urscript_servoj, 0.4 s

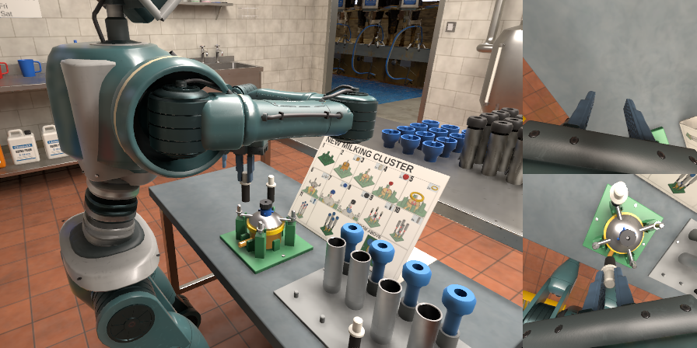R joints 86 13 -93 117 -95 89 64, 302 14 219, 0 -1 -100, 65 -76 0, 15. L joints 92 72 -116 116 80 -68 -82, 369 330 134, 0 0 -100, 79 -62 0, 46. Torso joints 434. Base. Camera -132 -722 601, 50 76 -40, 84 -55 1
servoj([1.4930, 0.2296, -1.6198, 2.0413, -1.6634, 1.5530, 1.1126]) # right
rq_move(220) # right
servoj([1.6026, 1.2513, -2.0191, 2.0291, 1.3904, -1.1943, -1.4294]) # left
rq_move(147) # left
set_torso([0.434])
set_base([0.000, 0.000, 0.0000])

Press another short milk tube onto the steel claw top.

servoj([1.4612, 0.0984, -1.6446, 1.9161, -1.7002, 1.5304, 1.1216]) # right
rq_move(254) # right
servoj([1.6025, 1.2522, -2.0190, 2.0291, 1.3908, -1.1933, -1.4304]) # left
